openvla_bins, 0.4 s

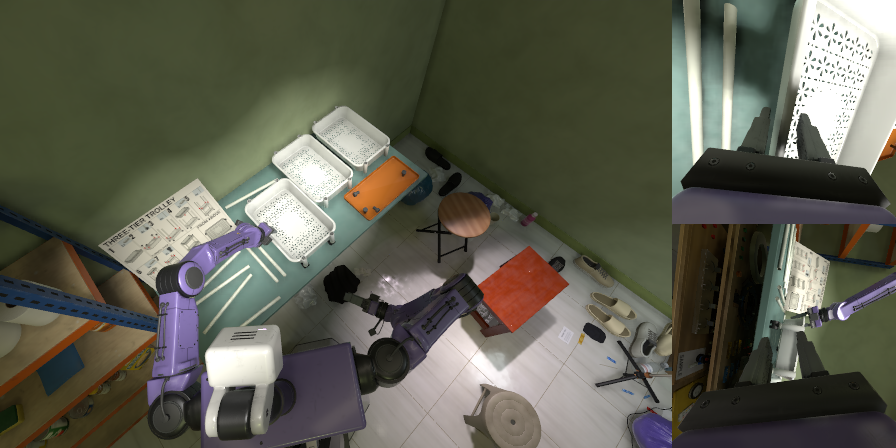R 50 286 1180, -90 -30 31, -26 -19 -95, 36. L -282 46 1289, 18 3 98, 66 -75 -10, 38. Base. Camera 1259, -2 -44 -90

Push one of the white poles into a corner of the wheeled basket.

128 128 128 128 128 128 97 128 128 125 128 128 128 104 128 128 128
